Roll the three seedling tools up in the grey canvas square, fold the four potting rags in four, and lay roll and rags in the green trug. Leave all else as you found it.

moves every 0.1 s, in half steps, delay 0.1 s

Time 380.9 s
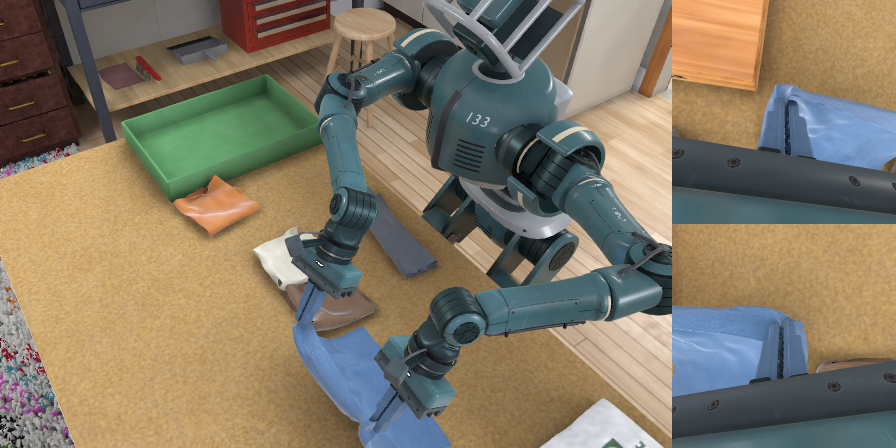C543 R487713416461585464432501573003e504663511 L515709365454585474451500587002e614665398

R502498501502500501500
hold
hold
hold
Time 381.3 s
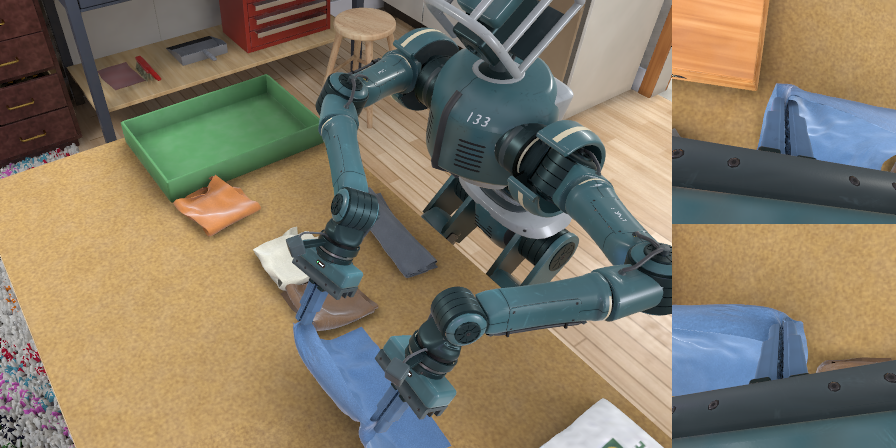C543 R488712416461585464432500573003e505663511 L515709366454585474451500587002e614665398

hold
R503508502 L505508503
R509518505500502500500 L512516507
R513522510 L520522509
R516522512500502500500 L523524511
R523524516499504502500 L531526518499500502500
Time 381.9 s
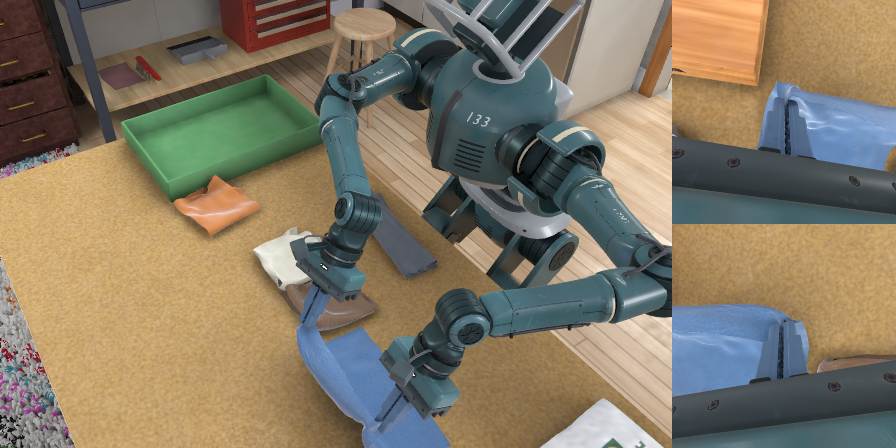C543 R489715417461585464433500574003e504663512 L518712367454585474450500587002e617666398

R530526520498508503500 L538528522498500503500
R534524522498508503500 L541528524498498503500
R536524521498506503500 L543528525498498503500
R533526519498506503500 L540530523497500505500
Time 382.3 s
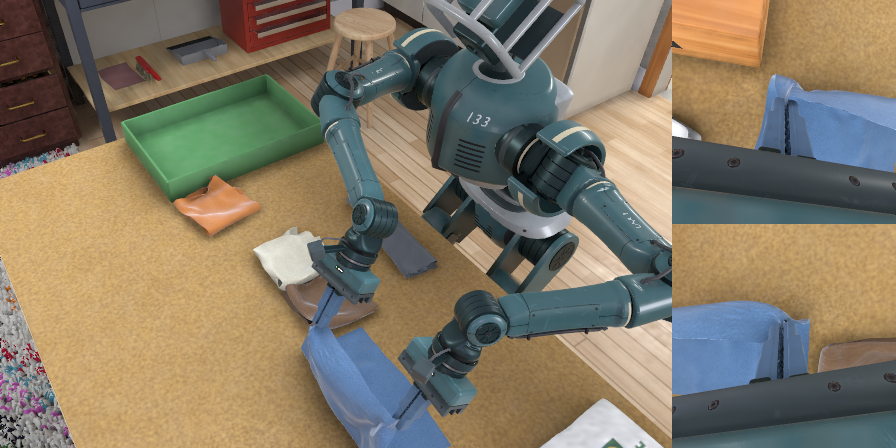C543 R496721421458583464436500577003e502662513 L525718371453584473450500587002e626671399

R528526516498506503500 L533530519
R524526514498506503500 L528530516498500503500
R521526515498504503500 L526530515498500503500
R522526513498504503500 L526528515498500503500
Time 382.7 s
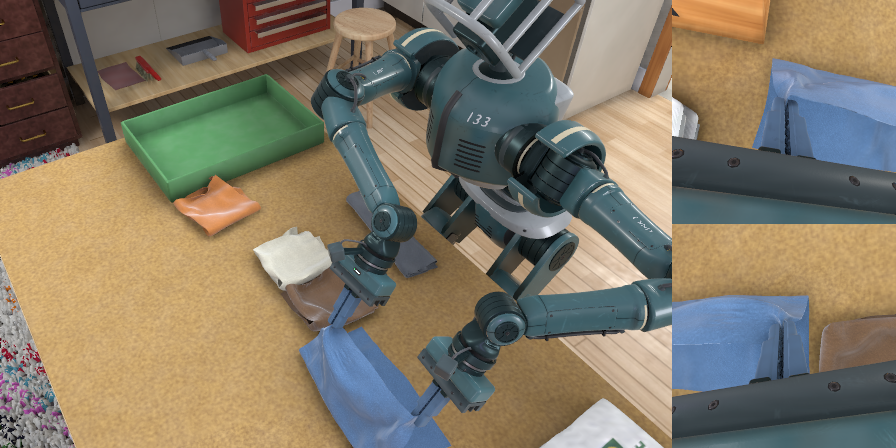C543 R503727425454581465440500580003e503662513 L534725376450581471450500587002e637678403

R521524512498504503500 L524528514498500503500
R519524511497504505500 L521530512497500505500
R516524509496504507500 L521530512496500507500
R516524509496504507500e500522496 L519528511498500508500
